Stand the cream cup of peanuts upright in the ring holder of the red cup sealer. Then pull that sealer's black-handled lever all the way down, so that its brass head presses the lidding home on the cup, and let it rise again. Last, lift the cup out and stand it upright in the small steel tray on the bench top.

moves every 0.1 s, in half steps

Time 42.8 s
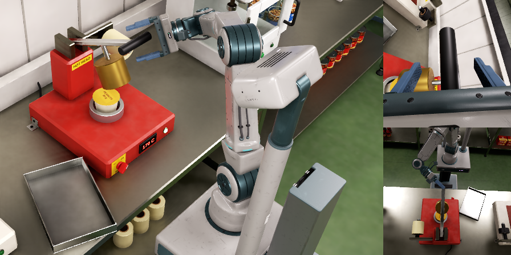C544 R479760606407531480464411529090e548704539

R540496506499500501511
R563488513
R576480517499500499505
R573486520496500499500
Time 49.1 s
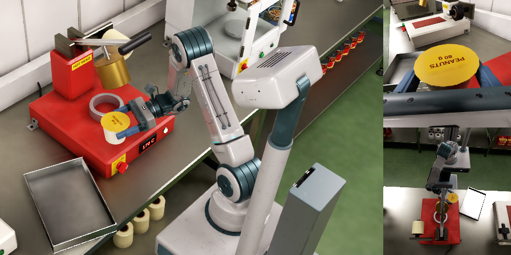C544 R466825578413524457456500590083e522731569

R465498394
R465500394500498500500
R468500394500498500500
R468500394
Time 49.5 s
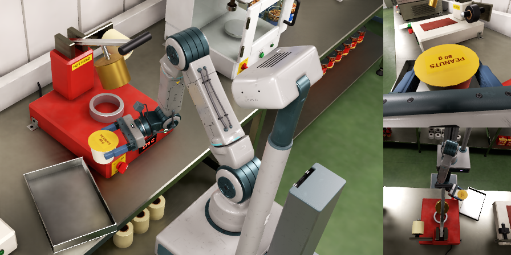C544 R458825556413524456455500589083e518726561

R465502394500498500500e469488457
R467508396e462498458
R471524403500498500500
R476542412
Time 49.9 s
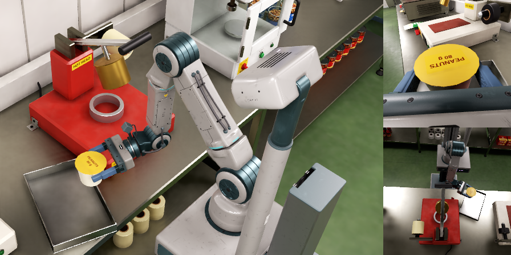C544 R452828535414524455454500589083e511726553

R483558429500498500500
R488566447
R495556466
R499540480
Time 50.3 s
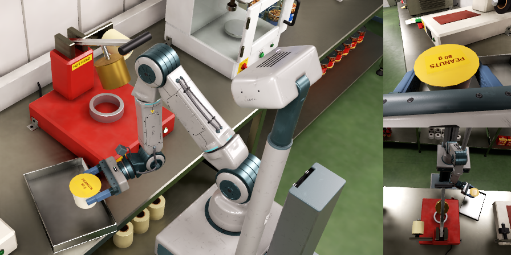C544 R450841525414524455453500588083e499737554

R499520492
R500508497
hold
hold
R501512501
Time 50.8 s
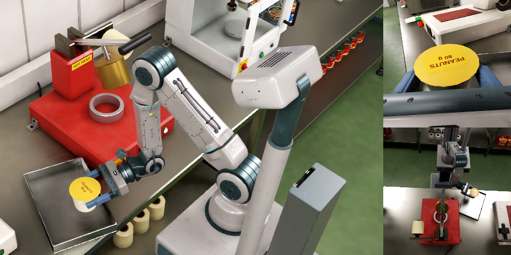C544 R449842524414524454453500588083e497740555

R500528500
R499546501
R499552501
R501544501
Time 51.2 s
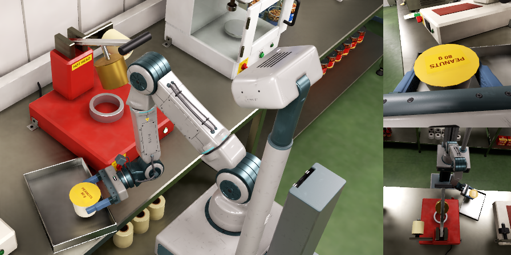C544 R449851524414524454453500588083e493749558

R500532500
R500524500
R500520500
R500512500
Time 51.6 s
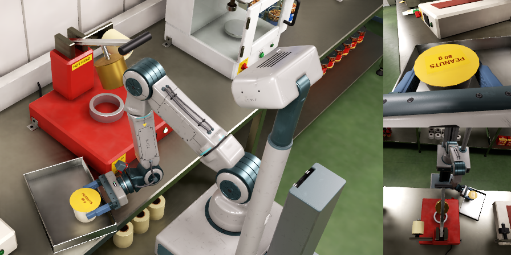C544 R449856524414524454453500588083e491755560

hold
hold
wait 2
R500502500
R500504500
